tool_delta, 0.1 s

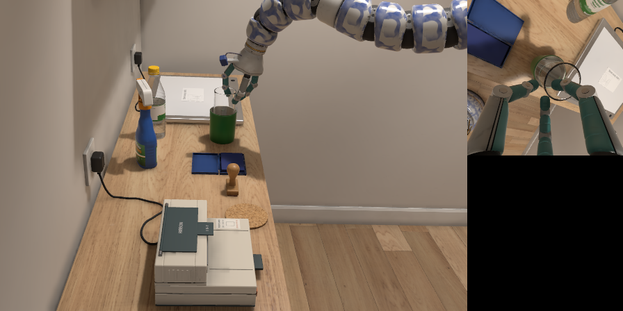R 33 522 1358, -29 95 14, -5 -16 99, 25, tips 0 -21 147, 18 10 146, -18 10 147. Camera 672, 3 47 88, 100 -5 0

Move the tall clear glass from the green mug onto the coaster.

R500500500500500500499t500500500i500500499m500500499
